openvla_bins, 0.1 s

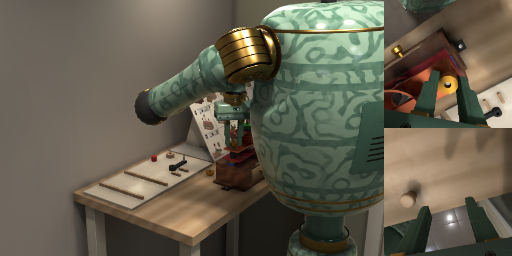R 384 -32 1908, 0 94 33, 65 -25 72, 46. L 122 40 1605, 0 95 32, -99 5 -15, 24. Base. Camera 697, 0 -95 -32

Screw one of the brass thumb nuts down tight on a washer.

128 128 128 128 128 128 106 128 128 128 128 131 129 0 128 128 128
